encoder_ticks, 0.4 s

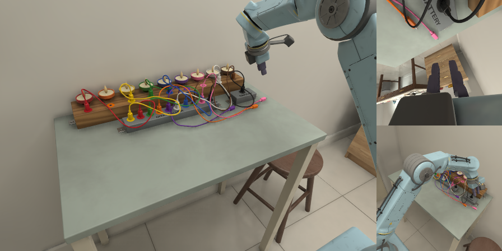R joints 2 38 -10 75 -44 74 -94, 651 -167 920, 3 -46 -89, 96 -24 15, 18. Torso joints 373. Base. Camera 91 419 1244, 71 -38 -60, -45 -89 2
2072,2479,1939,2907,1549,2886,980,18,373,0,0,2048

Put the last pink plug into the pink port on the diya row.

2010,2497,1888,3028,1439,2729,967,18,374,0,0,2048
